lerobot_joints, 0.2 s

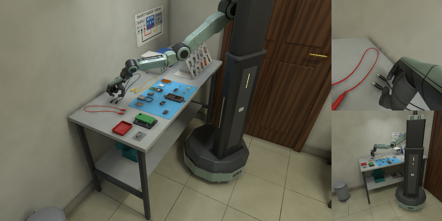R joints -80 49 41 -22 -59 42, 258 768 845, -3 3 -100, 71 71 0, 12, tips 22 34 129, 23 79 130, 8 52 90, -13 48 80. Torso joints 641. Base. Camera -1042 1133 1668, 70 -41 -59, -51 -86 -1
{"j1.pos": -80.4, "j2.pos": 48.6, "j3.pos": 40.5, "j4.pos": -22.3, "j5.pos": -58.7, "j6.pos": 42.4, "grip.pos": 10, "thumb_x.pos": 22.3, "thumb_y.pos": 34.5, "thumb_z.pos": 128.6, "index_x.pos": 23.2, "index_y.pos": 78.9, "index_z.pos": 130.3, "middle_x.pos": 7.9, "middle_y.pos": 52.3, "middle_z.pos": 89.9, "ring_x.pos": -13.3, "ring_y.pos": 48.3, "ring_z.pos": 79.9, "t1.pos": 641.1, "forward.pos": 0.0, "left.pos": 0.0, "turn_left.pos": 0.0}

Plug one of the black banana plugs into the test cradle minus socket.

{"j1.pos": -80.5, "j2.pos": 48.4, "j3.pos": 42.5, "j4.pos": -21.9, "j5.pos": -60.3, "j6.pos": 41.7, "grip.pos": 10, "thumb_x.pos": 22.3, "thumb_y.pos": 34.4, "thumb_z.pos": 128.6, "index_x.pos": 23.2, "index_y.pos": 78.6, "index_z.pos": 130.3, "middle_x.pos": 7.9, "middle_y.pos": 52.1, "middle_z.pos": 89.4, "ring_x.pos": -13.7, "ring_y.pos": 48.3, "ring_z.pos": 79.9, "t1.pos": 622.4, "forward.pos": 0.1, "left.pos": 0.0, "turn_left.pos": 0.0}
